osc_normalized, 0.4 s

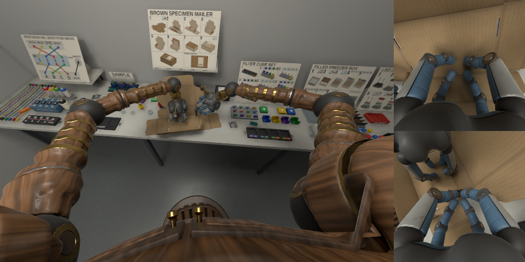R 754 -119 81, 29 60 -75, 40 -79 -47, 14, tips 0 -17 178, 17 0 179, 0 17 178, -17 0 179. L 738 27 21, -2 -1 -100, -60 80 1, 36, tips 0 28 178, 28 0 179, -1 -28 179, -27 0 178. Base. Head -8 56. Camera 105 -12 763, 56 -8 -83, -14 -99 0

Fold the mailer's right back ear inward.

[0.070, 0.228, -0.100, -0.095, 0.043, -0.084, 0.84, 0.000, -0.006, 0.003, 0.000, 0.000, 0.000, 0.000, 0.000, 0.000, 0.000, 0.000, 0.000, 0.000, 0.000, 0.000, 0.000, 0.000, 0.000, 0.54, 0.000, 0.000, 0.000, 0.000, 0.000, 0.000, 0.000, 0.000, 0.000, 0.000, 0.000, 0.000, 0.000, 0.000, 0.000, 0.000, 0.000]
